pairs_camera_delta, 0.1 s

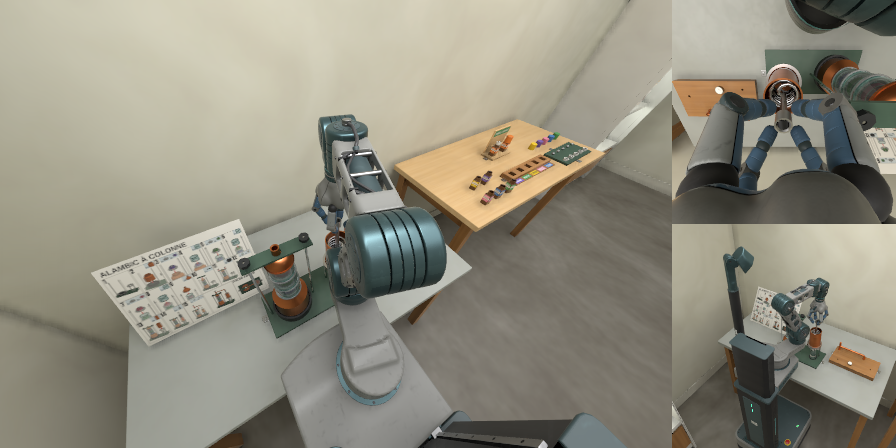R 3 -8 647, 0 67 75, -97 -19 17, 35, tips 0 -27 157, 27 0 157, 0 27 157, -27 0 157. Base. Camera 836, 0 -67 -75

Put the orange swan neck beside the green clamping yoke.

position x=+0 y=+0 z=+0 grip=+8 thumb thumb_x=+0 thumb_y=-4 thumb_z=+0 index index_x=+4 index_y=+0 index_z=+0 middle middle_x=+0 middle_y=+5 middle_z=+0 ring ring_x=-4 ring_y=+0 ring_z=+0 | base forward=+0 left=+0 turn_left=+0.0
